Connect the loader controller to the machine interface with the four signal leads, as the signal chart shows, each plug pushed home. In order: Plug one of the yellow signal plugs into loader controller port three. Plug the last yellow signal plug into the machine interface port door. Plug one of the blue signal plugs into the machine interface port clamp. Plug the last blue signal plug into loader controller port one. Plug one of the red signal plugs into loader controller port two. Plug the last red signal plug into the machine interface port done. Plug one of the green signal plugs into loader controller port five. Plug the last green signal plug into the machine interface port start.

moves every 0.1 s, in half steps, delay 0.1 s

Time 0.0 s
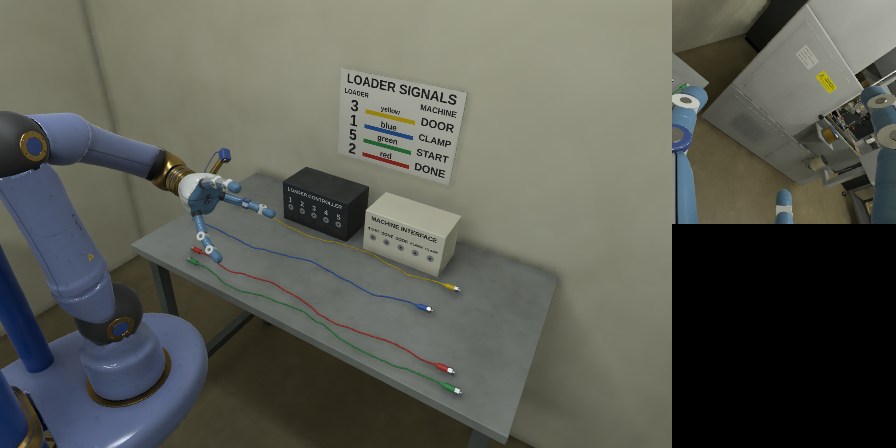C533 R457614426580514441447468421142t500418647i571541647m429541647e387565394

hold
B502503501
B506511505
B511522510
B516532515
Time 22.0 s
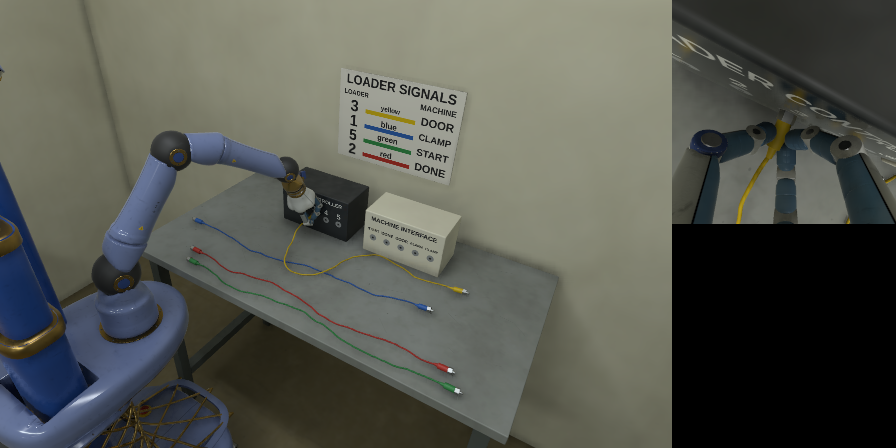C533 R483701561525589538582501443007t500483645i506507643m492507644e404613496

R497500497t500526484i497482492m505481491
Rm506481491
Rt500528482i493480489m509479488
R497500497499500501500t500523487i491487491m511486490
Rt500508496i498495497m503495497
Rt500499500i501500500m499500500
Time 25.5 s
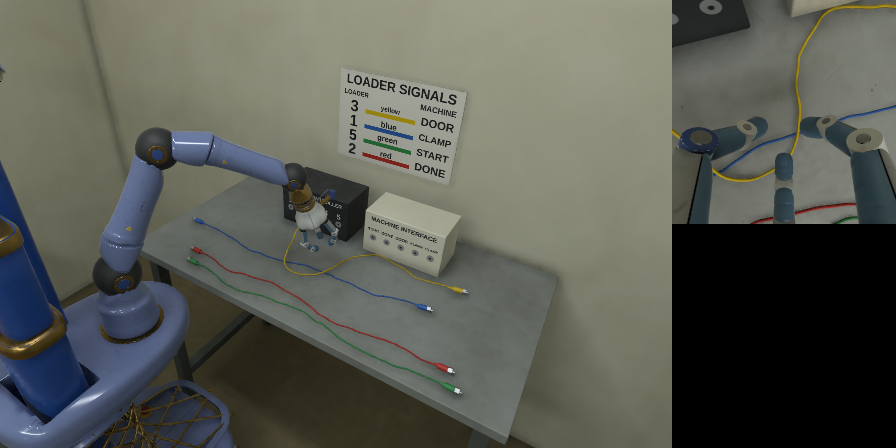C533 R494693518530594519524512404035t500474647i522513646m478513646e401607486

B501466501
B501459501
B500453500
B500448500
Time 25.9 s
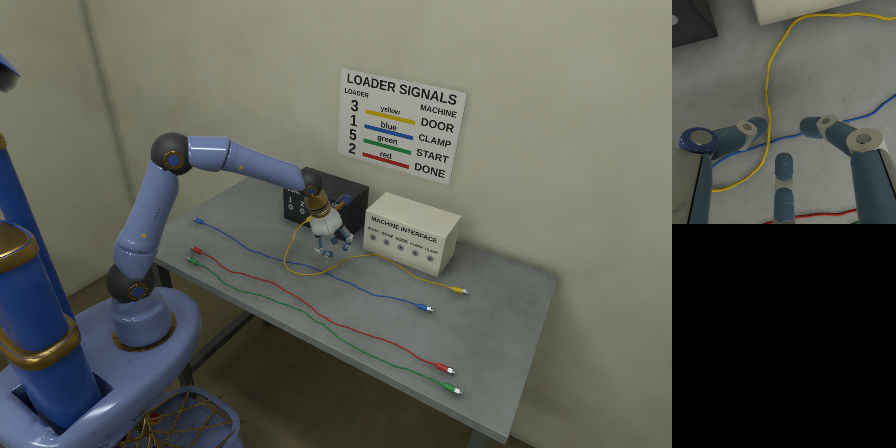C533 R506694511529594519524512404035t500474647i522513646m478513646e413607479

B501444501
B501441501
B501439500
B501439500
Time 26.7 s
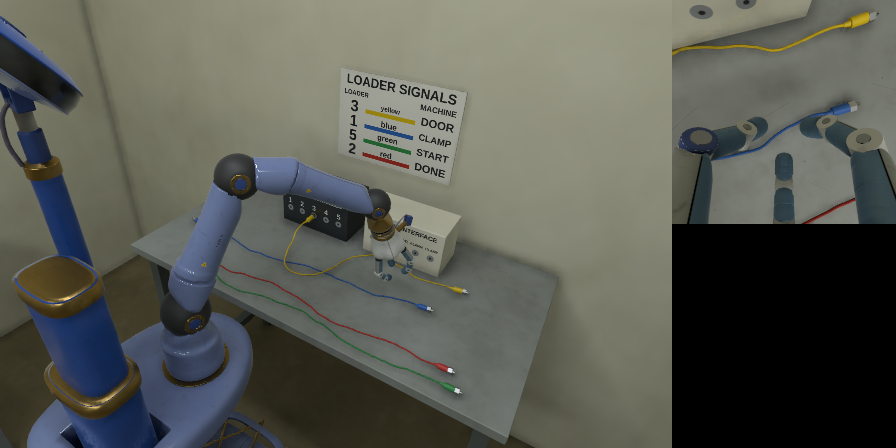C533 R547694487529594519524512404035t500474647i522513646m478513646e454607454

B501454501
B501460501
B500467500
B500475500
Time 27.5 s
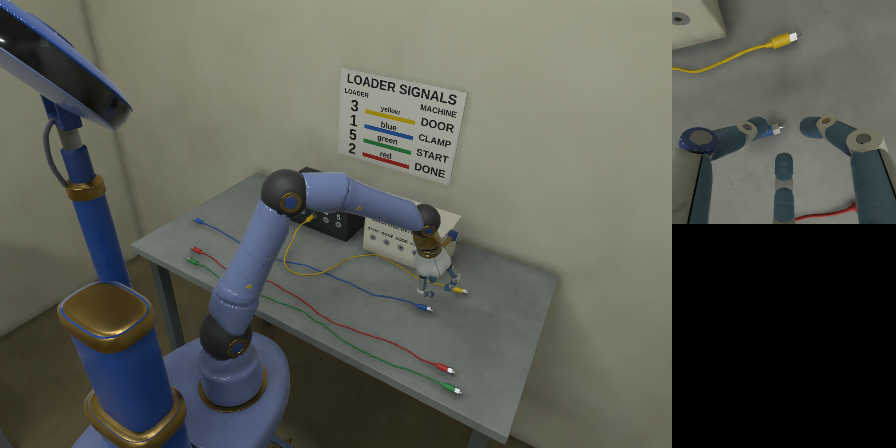C533 R570694472529594519525512404035t500474647i522513646m478513646e477607440

hold
hold
hold
R513502512500512503500
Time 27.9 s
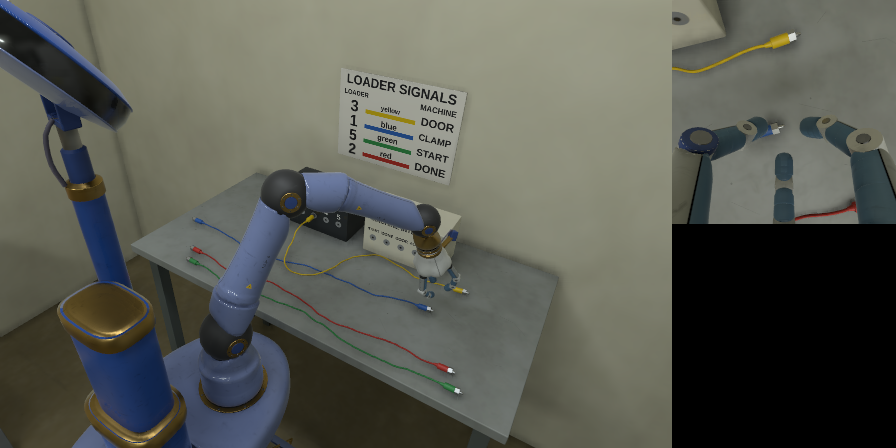C533 R570694472529594519525512404035t500474647i522513646m478513646e477607440

R530506524501526507500
R541510533502532509500
R542512532502534509500
R542514532501534507500
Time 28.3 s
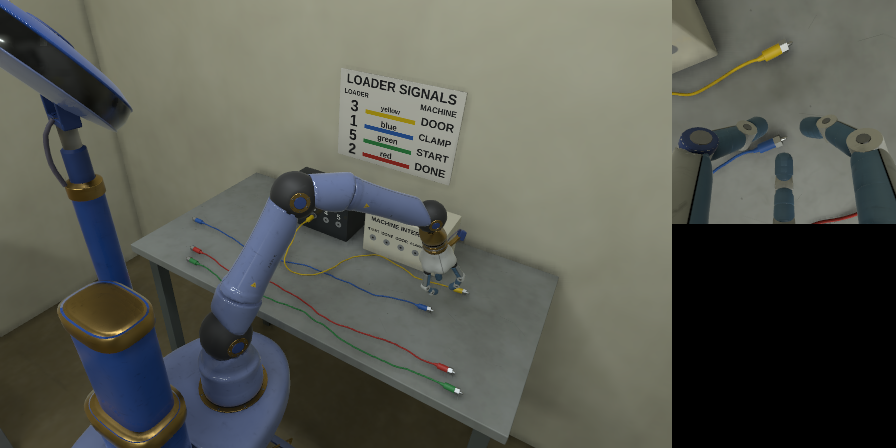C533 R575695476528595515509513401035t500474647i522513646m478513646e482611446

R542516532501534507500
R539518532501534507500
R539520532501536507500
R538524533502534509500
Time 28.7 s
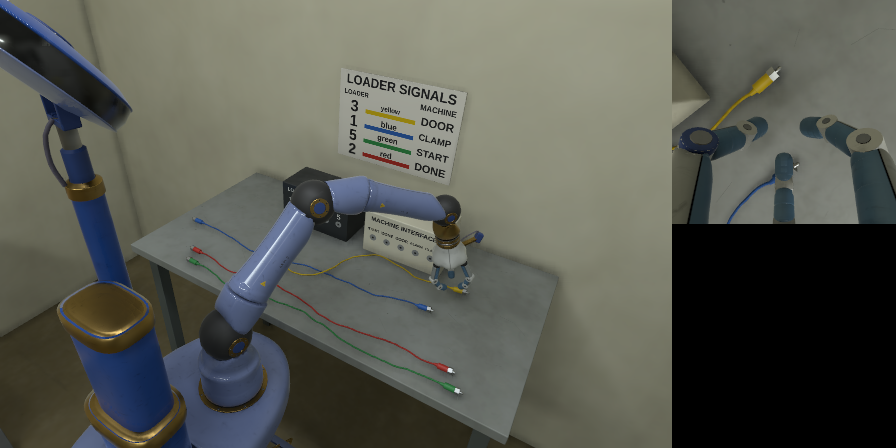C533 R584698483525596509484513402035t500474647i522513646m478513646e491621455

R538526530502534509500
R532528527503530506500
R525526526501526504500
R515516516
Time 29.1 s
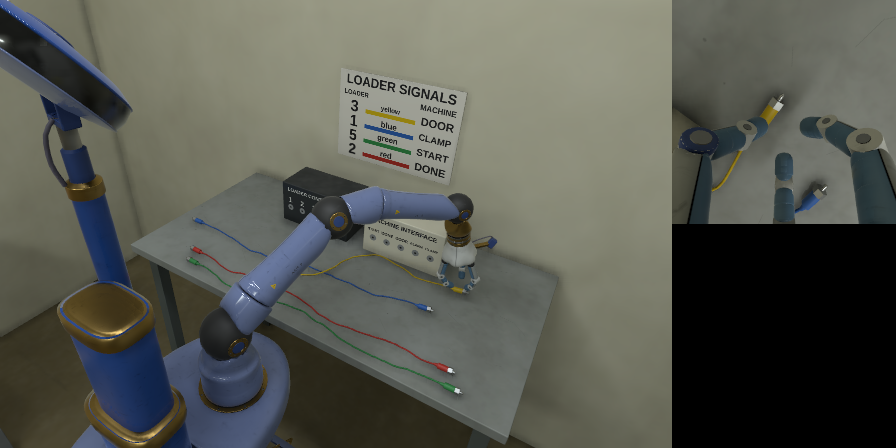C533 R591704489520598504460512409035t500474647i522513646m478513646e501635461

hold
R500500500501500499500
hold
R500502500
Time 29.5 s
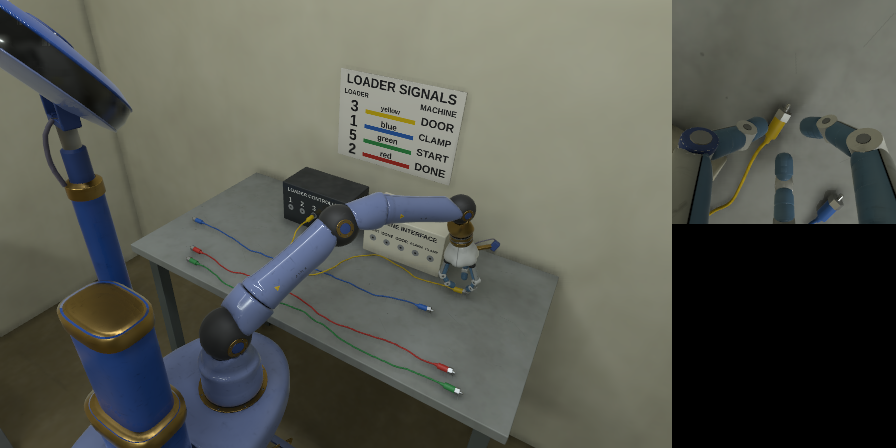C533 R593706491519598503454512412035t500474647i522513646m478513646e504639462

R496512504500502500500
R493526507
R494530505
R497526503
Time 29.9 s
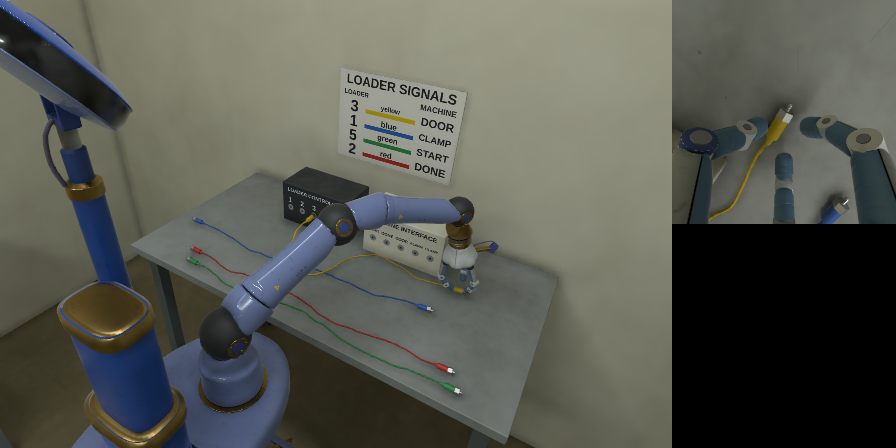C533 R592709492519598503453512413035t500474647i522513646m478513646e503639463

R499520501500502500500
R499514501t500503500i498499500m502499500
R500508500t500505500i496498500m504498500
R500504500t500505500
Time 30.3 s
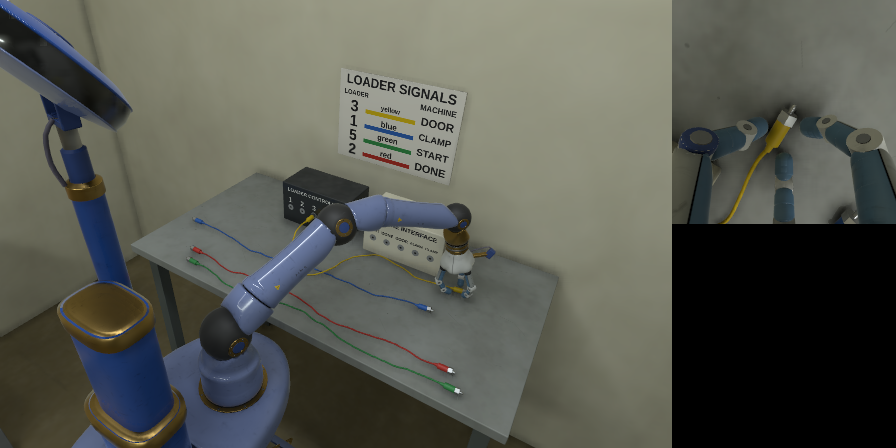C533 R592713492519598503452512413034t500475647i522512646m478513646e503640464

R501504501i496498500m503498500
R501504499t500506498i493496497m506496498
R497502484494500500500t500512495i485491493m513492494
R491502465489498499500t500513494i486492492m513492493
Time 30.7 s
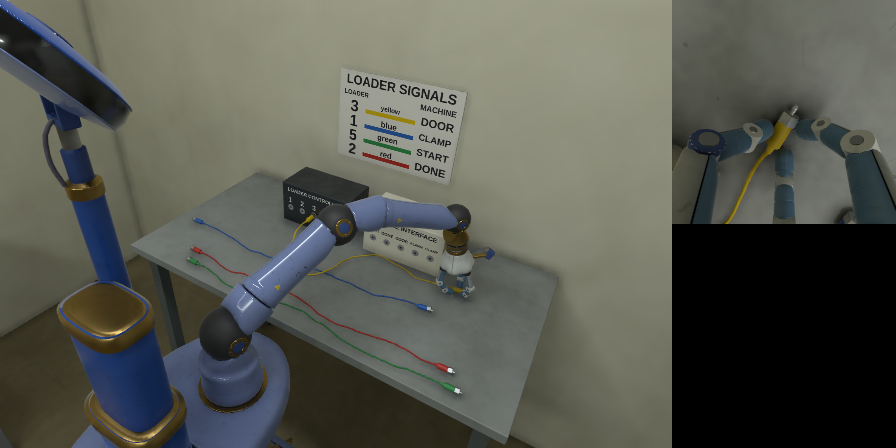C533 R592714492519598503452512413022t500481646i517510646m484510645e503640464

R483500445486498499500t500505498i498498499m503497498
R478500431482498500500t500502500i507501503m497498501
R478500434480498499500t500501500i509502504m495498502
R483500445483498499500i505501502m497498501
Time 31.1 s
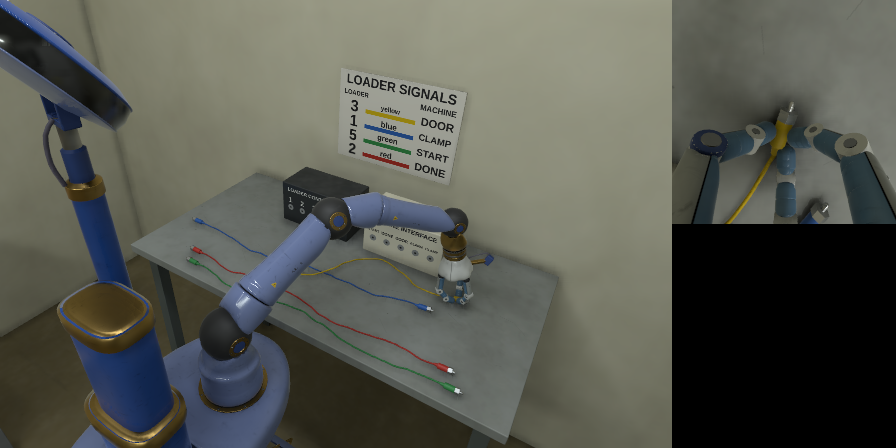C533 R589714481520598494453504412013t500483646i510507643m488509644e499635463

R489500467490498501500t500501500i498500499m501500500
R496498487t500500499i495499497m502502499
R499494499t500499500i496499498m501502499
R501486501497502500500t500498500i499500499m500502499
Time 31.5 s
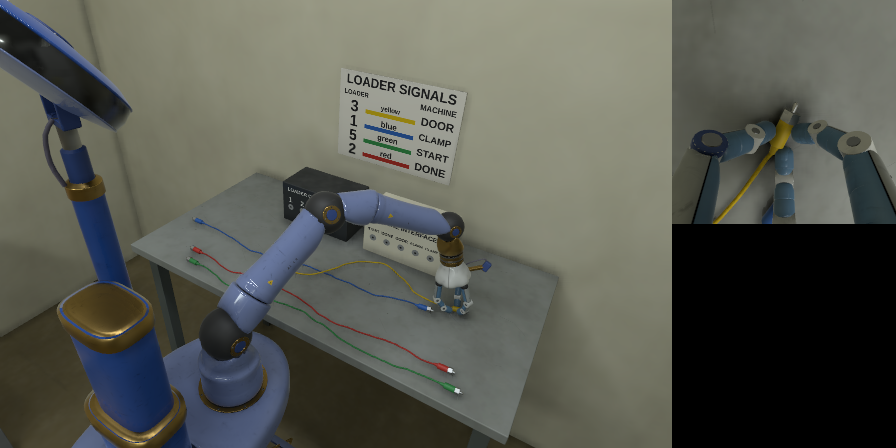C533 R586714474520597487455498411016t500483646i512509644m486509645e496632463

R500482503492504494500t500497500i501501500m498502500
R498482504488506487500t500494500i506503501m495503501
R498480510485510484500t500494500i508504502m494502502
R501480510484512482500i509503503m494502502
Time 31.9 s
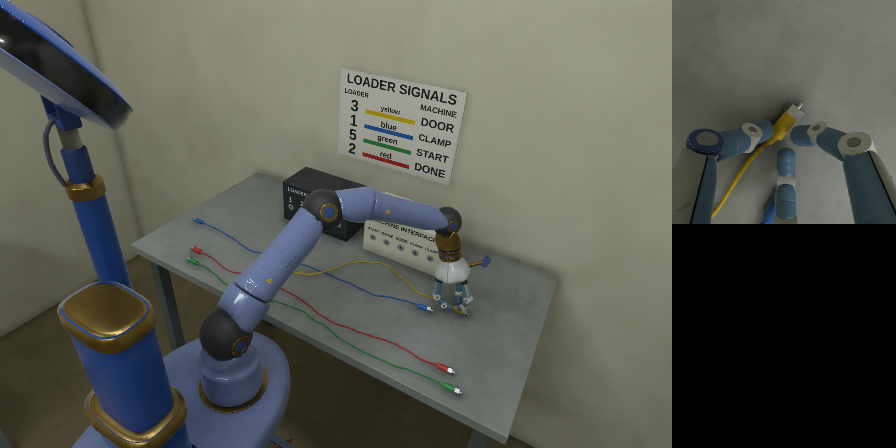C533 R586711474524595482453495412020t500479646i512509643m485511644e494632466

R502482511484510482500m495501501
R501484513485508484500i504501502m496501501
R500490508491506490500t500499501
Ri502501500
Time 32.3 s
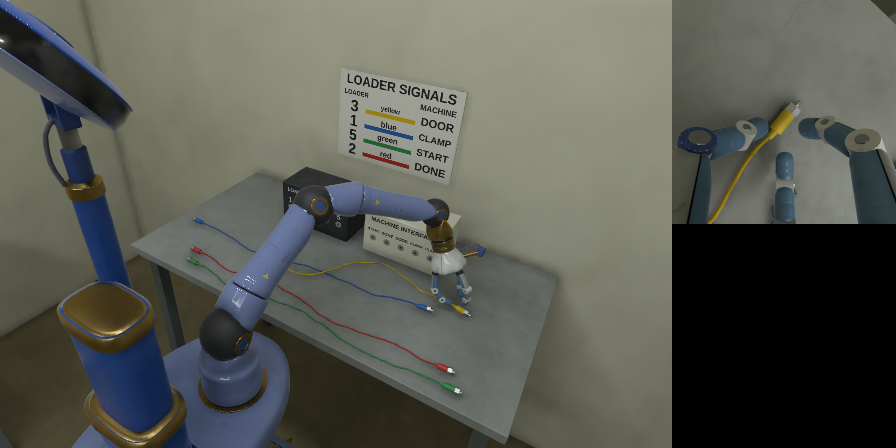C533 R587707476533589470446492417033t500475646i521512646m479513646e489633472

hold
hold
hold
hold
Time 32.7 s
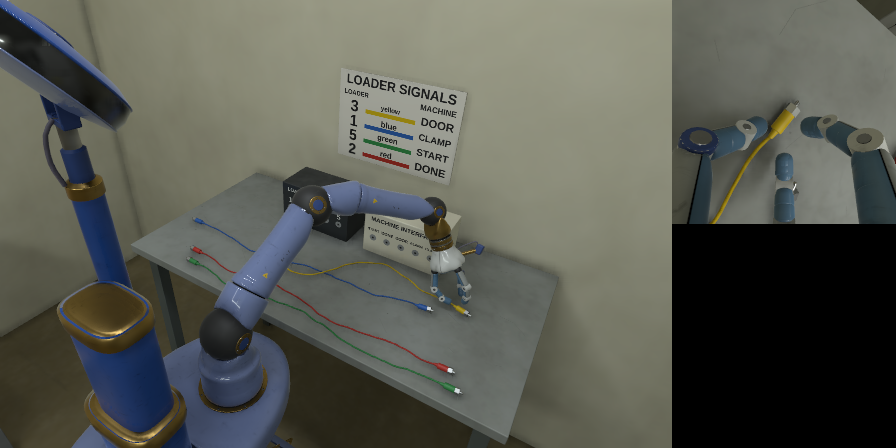C533 R587706476535588468444492417036t500474647i522513646m478513646e488634473

R501500499
R503500497
hold
hold
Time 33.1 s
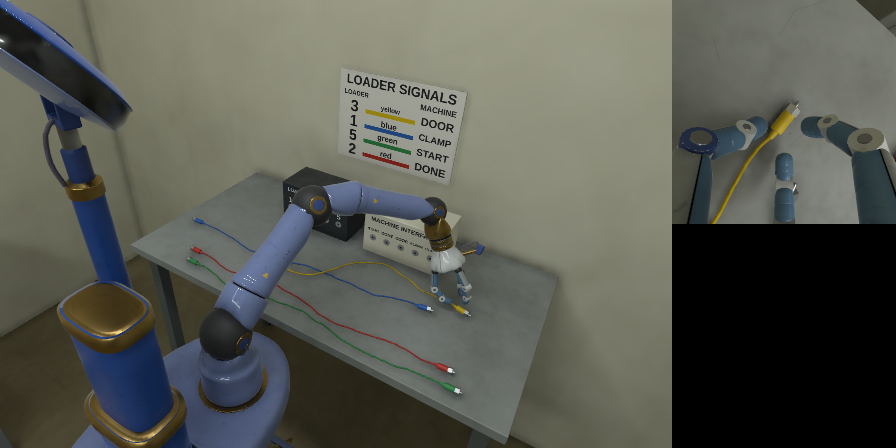C533 R587706476535588468444492417036t500474647i523513646m478513646e489634473

hold
R503508492493508504500
R507516483485516508500
R509524486481522512500
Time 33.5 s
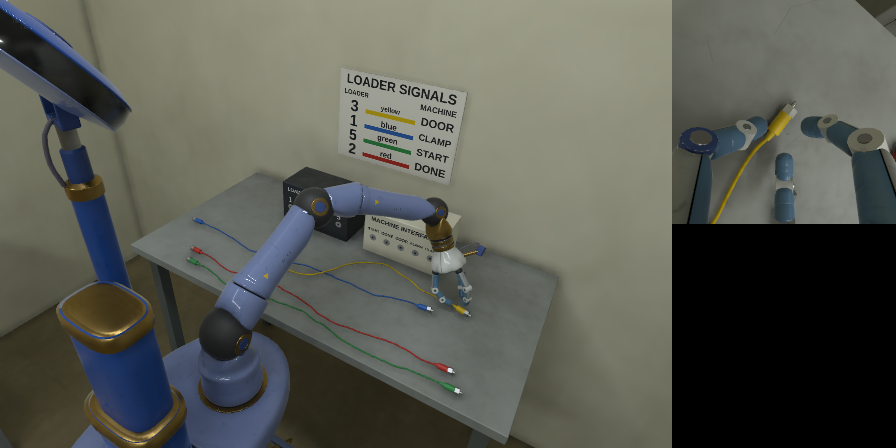C533 R587707475532588464442488420036t500474647i523513646m478513646e490635474

R506526489482522513500
R505526493485518510500
R503522497490514506500t500504499i498499500m502499500
R500512500494508503500t500506499i496498500m504497500
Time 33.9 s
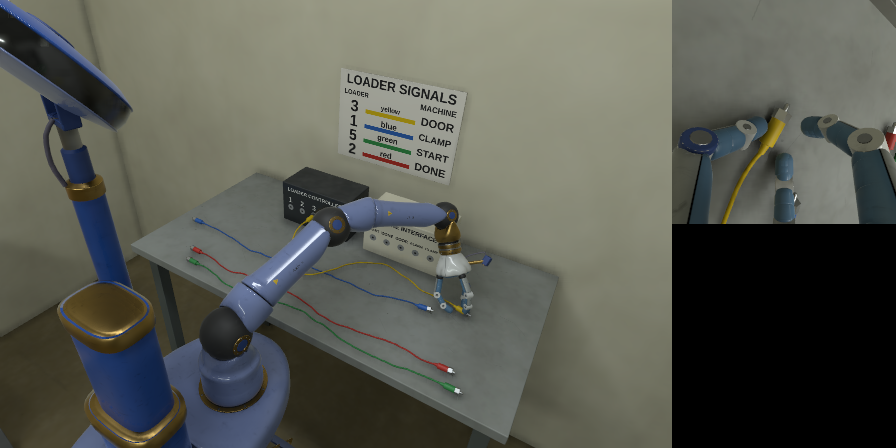C533 R588712472519585450433474431036t500474647i523513646m478513646e499649475

R500508500t500505500
R500508500t500503500i496498500m503497500
R501508499504500496500t500503501i496497500m503497500
R500508497512500489500t500503501i496497500m503498501
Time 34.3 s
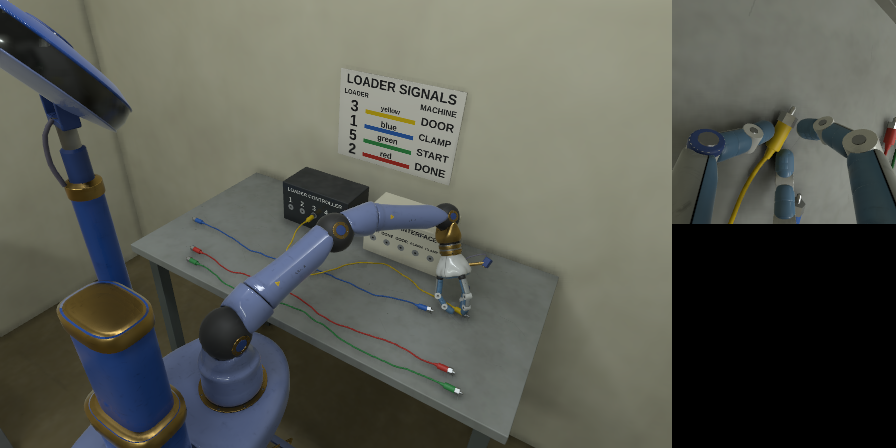C533 R588714473517584449431473433024t500482645i518511646m483511646e502653475

R496508496519500483500t500502501i496497500m502497501
R496510496524500479500t500502499i493496497m503496498
R496512496524500476500t500512493i482489489m513488491
R496514496524498476500t500522486i473483479m522482482
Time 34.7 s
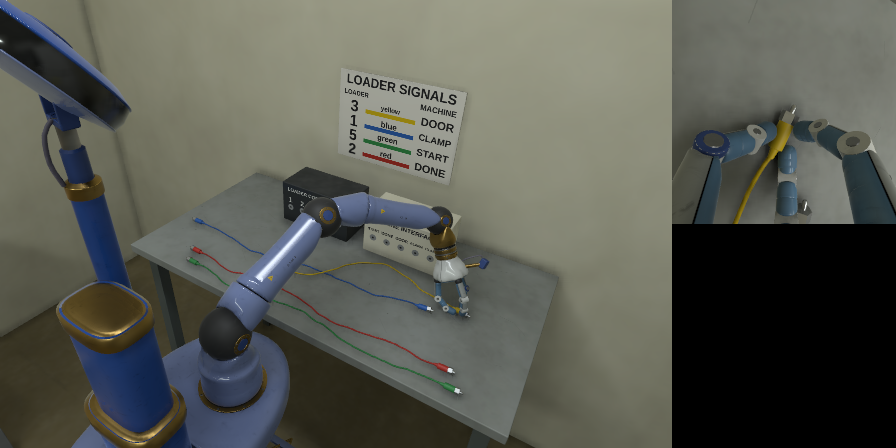C533 R588714472529587460428492431016t500484646i514509646m489510644e494643476

R496512496523498477500t500524485i474483478m524482480
R497510497515500487500i482483483m520482482
R499508499506500495500t500524485i483483484m518483484
Rt500524486
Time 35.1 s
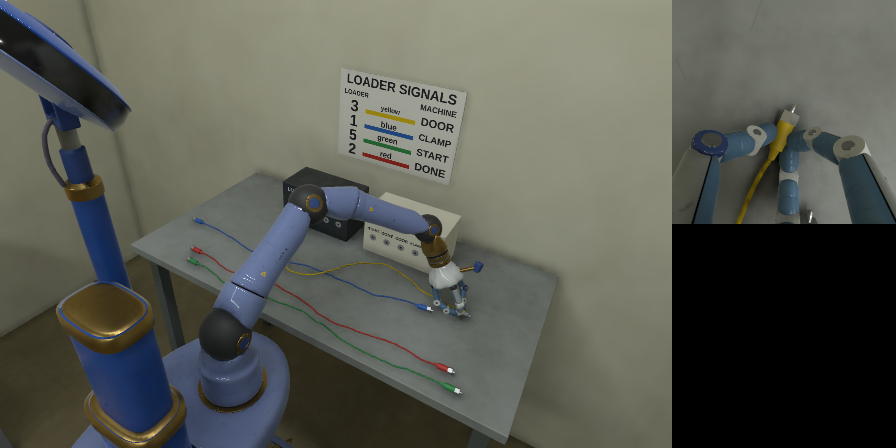C533 R588715472540587471429510431008t500484645i506508642m495509641e486634475

R500506500
R500494500i484482485m517482485
R500480500
R501462499t500522487i487483488m515483487
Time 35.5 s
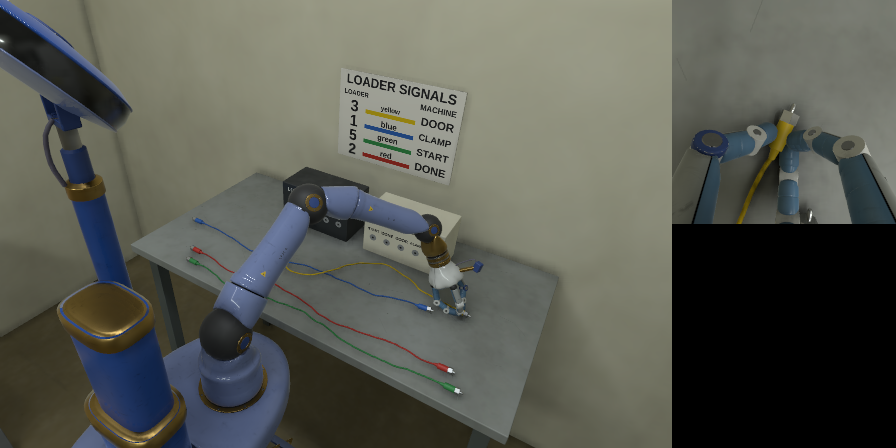C533 R588714472540587471429510431008t500484645i505508642m494509642e486634475

R499454499t500517491i493486493m509486492
R499470499
R500488500t500518490i494485492m509485491
R500498500
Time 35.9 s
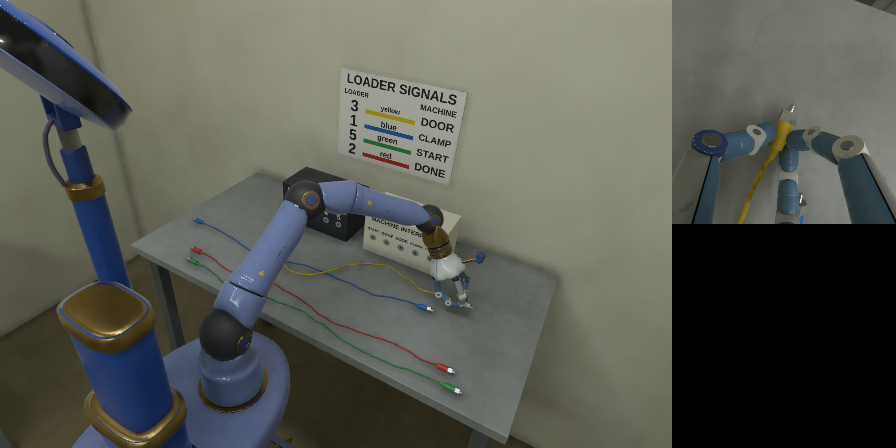C533 R588707472541587471429511430008t500484645i506508643m494509642e485631473

hold
R499496501500498500500
R491486505499486501500t500520489i495485493m509486491
R481474512499474501500
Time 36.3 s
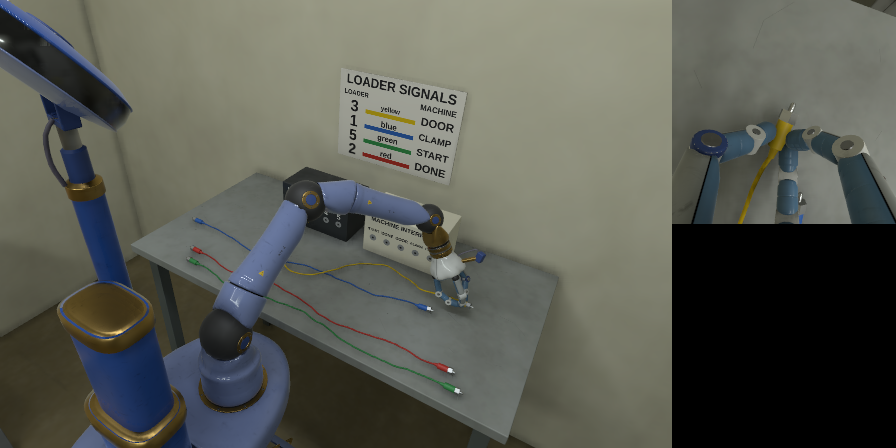C533 R588707472541587472430510429008t500483645i506507642m494508642e485631473

R472468517499464501500
R466472519499462501500t500523486i492483491m511484489
R465474521497462500500t500525484i490482488m514482486
R462478521496462501500t500528482i487480486m516481484
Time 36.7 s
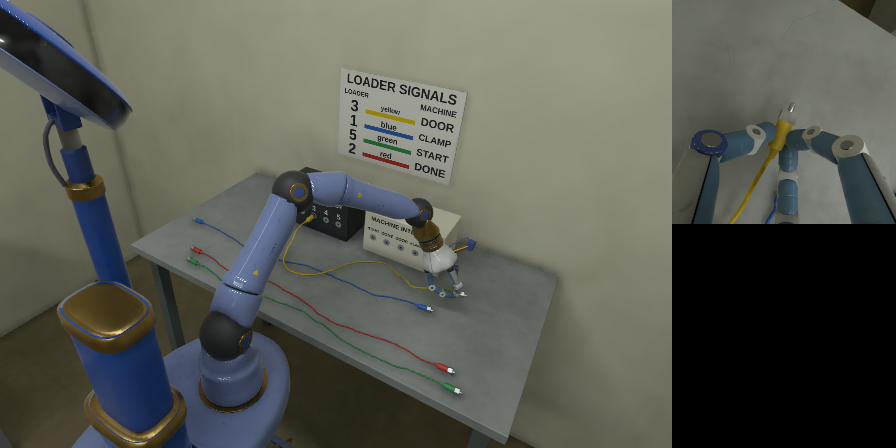C533 R582701476546587482450509414008t500483645i506507642m494508642e478622469

R461480522497462503500t500527482
R461482522497462503500t500526484i488480486
R461486522499460501500
R459488523499460501500
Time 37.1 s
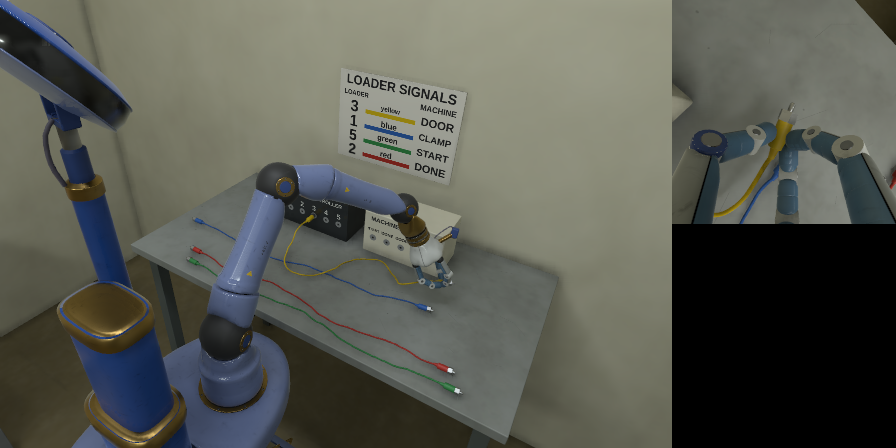C533 R574697481549587493476506403007t500484645i506507642m495508642e471614461

R459490523497462503500
R460492525497462503500
R460494525497462503500i489480487m514481485
R460494525499462501500
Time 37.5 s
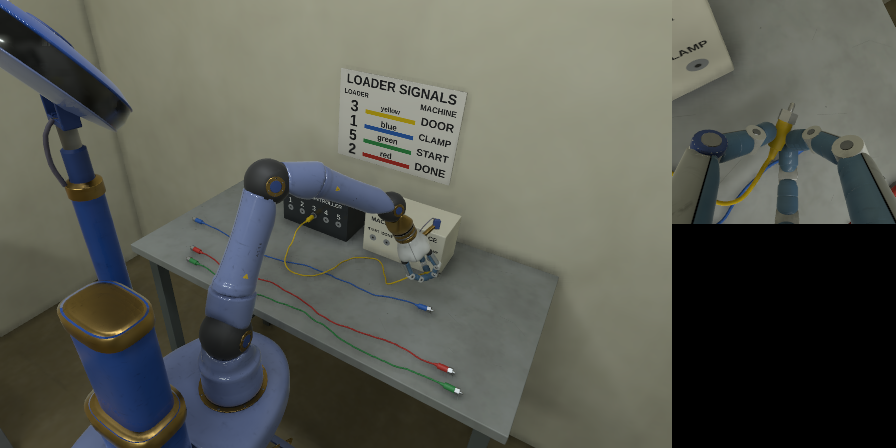C533 R566695487549587506504504400007t500484645i506507642m495508642e467608453

R460496527499462501500
R462498526497462503500t499526483i490479487
R460500527497460503500
R462500529499460501500
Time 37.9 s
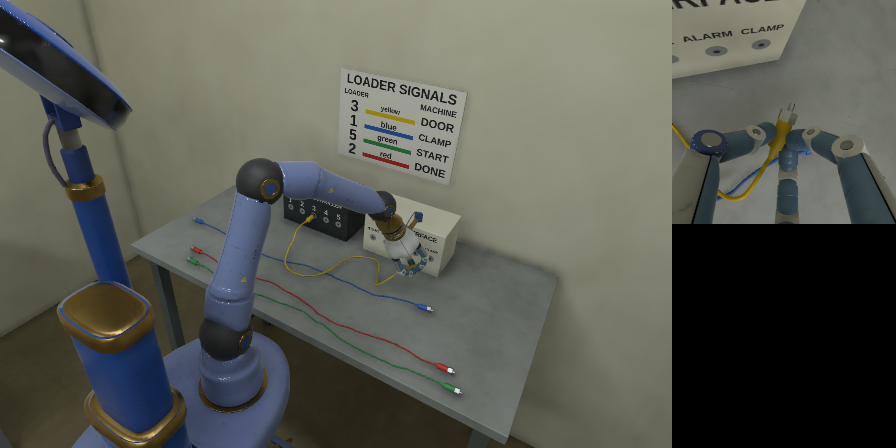C533 R557694493545588517531502405007t500483645i506507642m495508642e464605447

R464504529499462501500i491479488m513481486
R466506531497462503500
R468508534497462503500
R471512537499460501500
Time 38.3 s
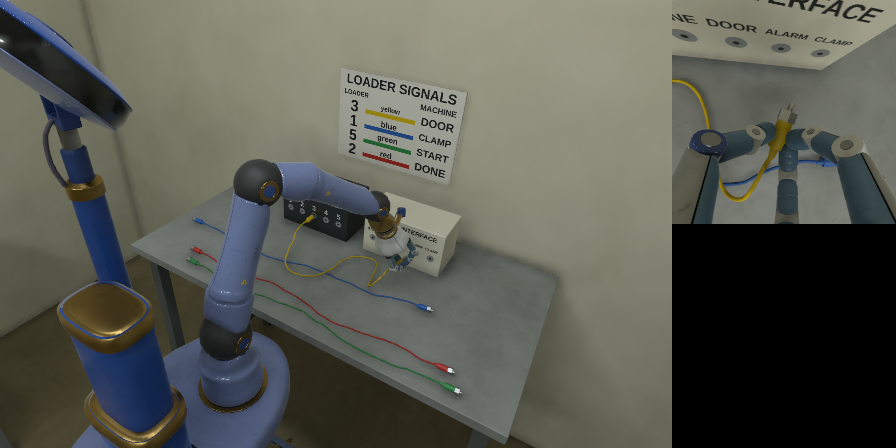C533 R550695500537589527556501417007t500483645i506507642m495508642e464604443

R477516537499460501500
R485520537497464503500t499527483i492479489
R495522537499472501500t499525485i495480491m510482489
R502524533500482500500t499520489i501485496m503484494
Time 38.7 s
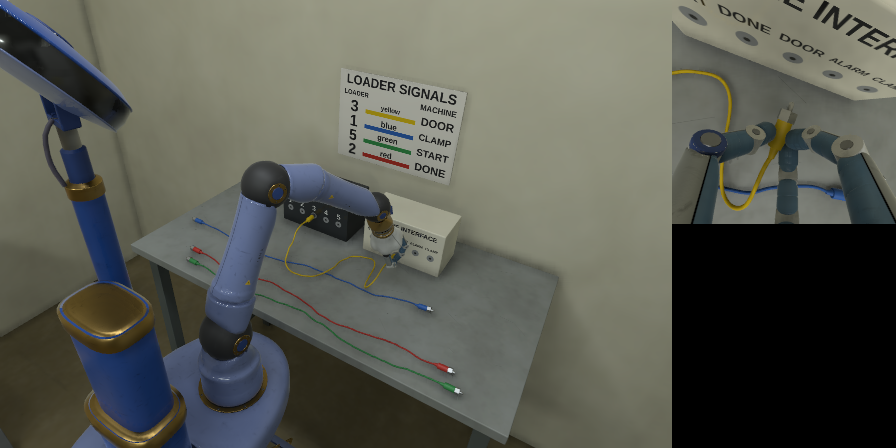C533 R545699508528590534576501435007t500483645i506507643m495508642e467605443

R505516520500490500500t499520489
Rt499522487
Rt499524485m504483493
hold
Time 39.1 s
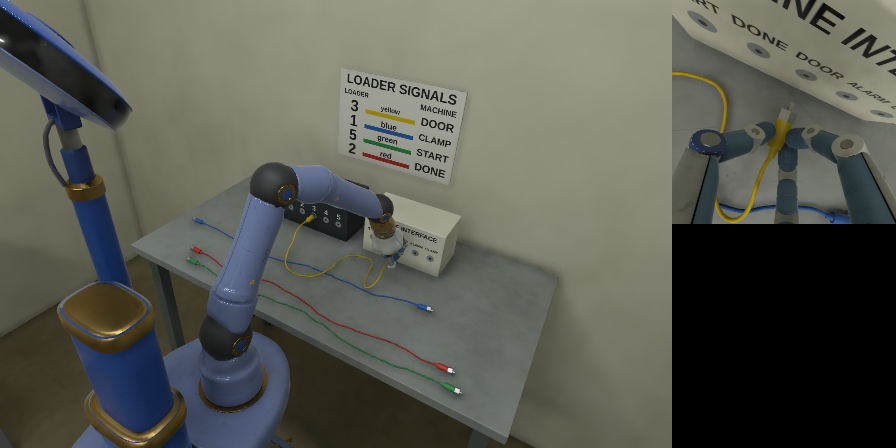C533 R546702511526590536580501441008t500483645i507506643m494508642e471607446

R501500501
R508500512500502500500t499522487i500486496
R517500522499504501500
R517500525t499523487
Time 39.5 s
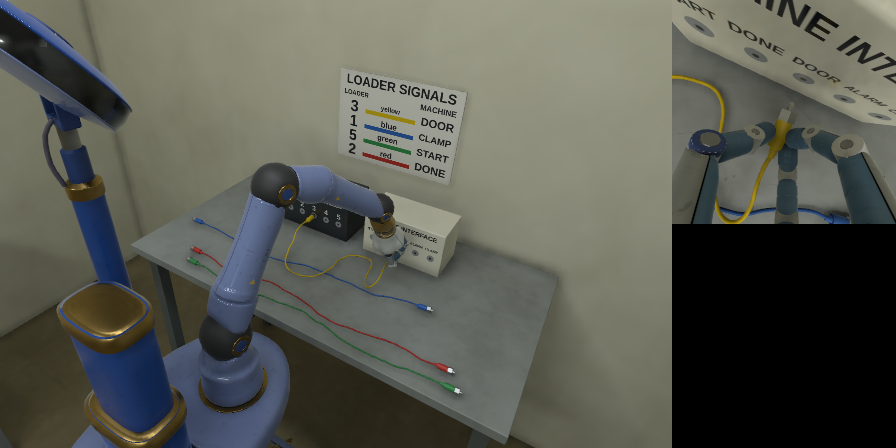C533 R547702513526590535580501440008t500483645i507506643m494508642e471607447

R514498522500502500500t499524486
R509498516500502500500
R508500512
R505500509
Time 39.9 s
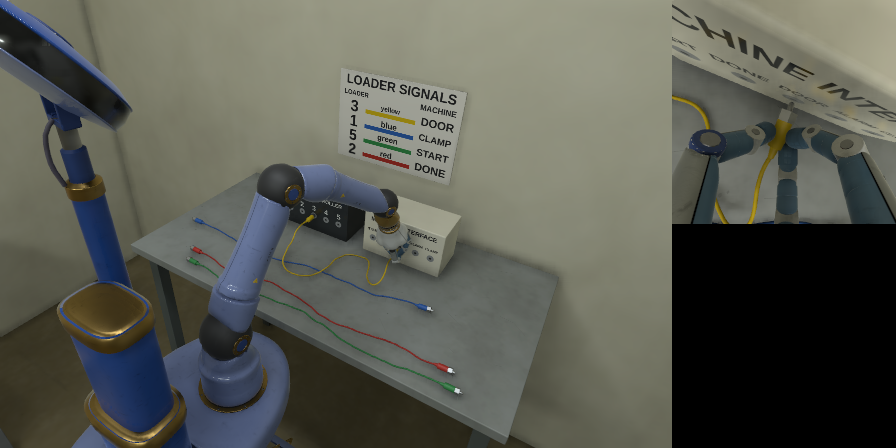C533 R550702517526590534579501438008t500483645i507506643m494508642e474610451

R505498509
R508496512t499523487
R510498515t499525485i497484493m507481490
R509498513t499527483i493483491m510480488
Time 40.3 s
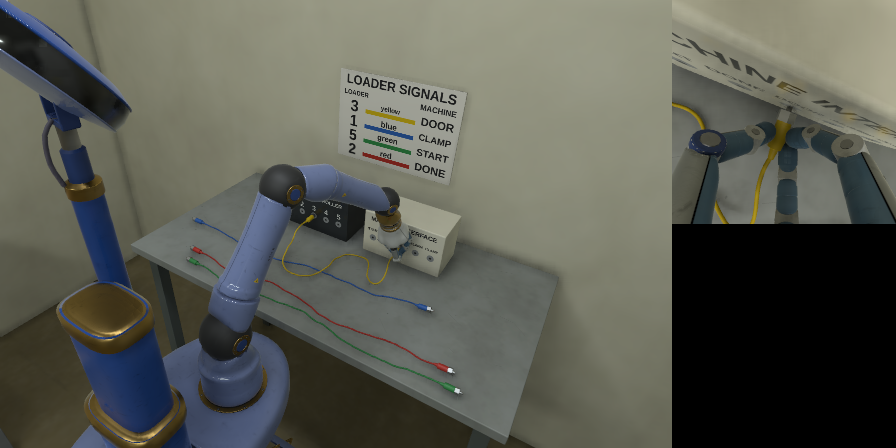C533 R551701518526590534579501438008t500483645i507506643m494508642e474611452

R509498513t499528482i490481488m513478485
R506500510t499528482
Rt499528482i491481489m512479486
R501500501t499528482
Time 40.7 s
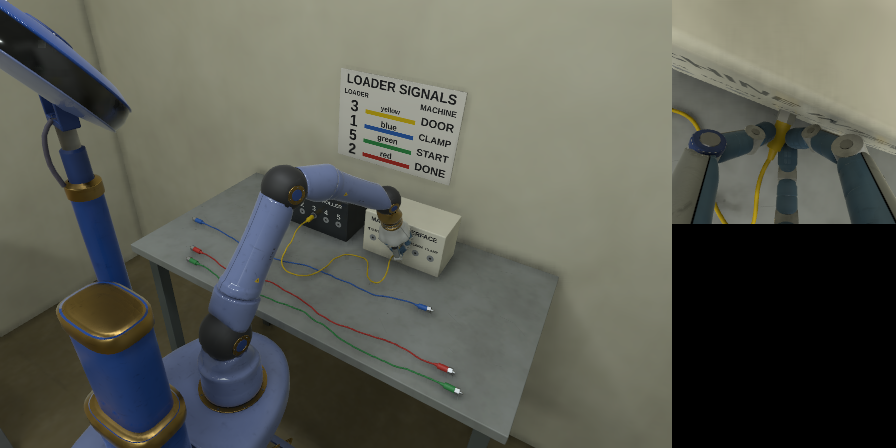C533 R551701519525591534579501439008t500483645i507506643m494507642e475611453

R499500496
R499500496
hold
Rt499526484i494482491m507480489
R499500499t499527483i493482490m508479488
Rt500522487i491488491m510486490
Rt500508497i498495498m503495498
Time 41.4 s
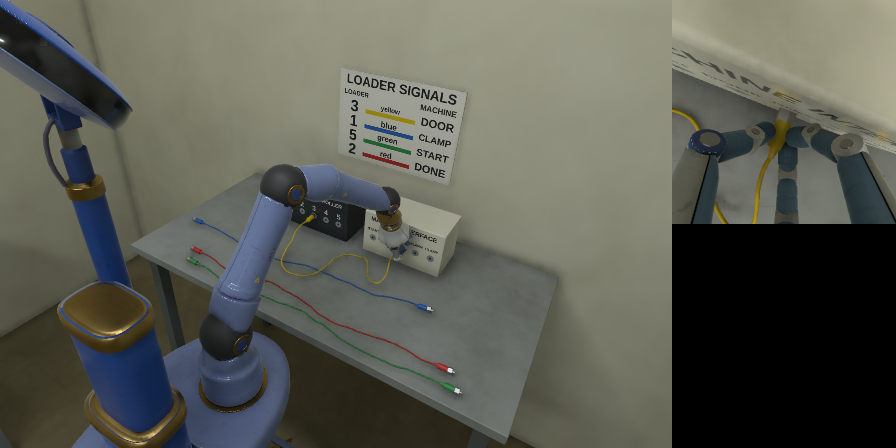C533 R551701519526590534579501438008t500483645i508506644m495507642e475611453

R497498497t500499500i501500500m499500500
R495496491t500498500i501501500m498500500
R491490484i502501500m498500500
R487480479t500499499i502502500m497500500
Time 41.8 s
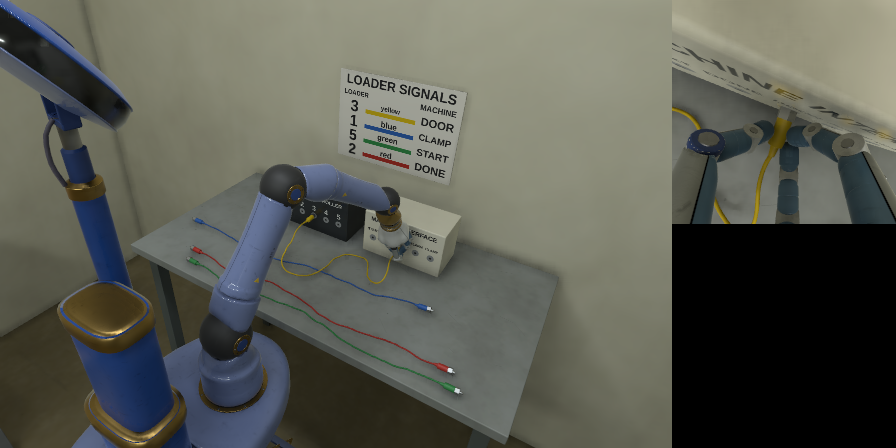C533 R551701519526590534579501438011t500480646i509506644m494509642e474611452

R487472477500502500500t500498500i503502500m497501500
R487468474500510500500t500494501i509505502m489504503
R489466472497522500500i510505502m488504503
R495468470497530500500i509504502m489503503
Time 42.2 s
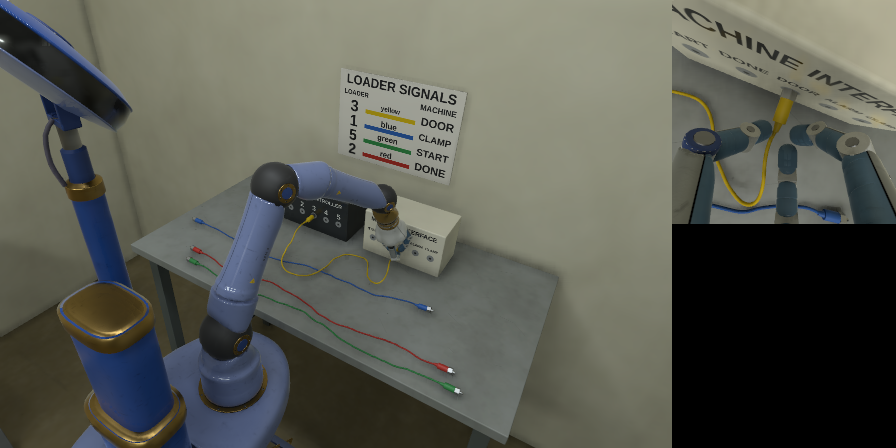C533 R548696514527590534577501436018t500478645i513509644m490510643e470607448

R499472466499536499500m493502502
R505480461499538499500i503501501
R507486459496538498500
R512490460496538498500
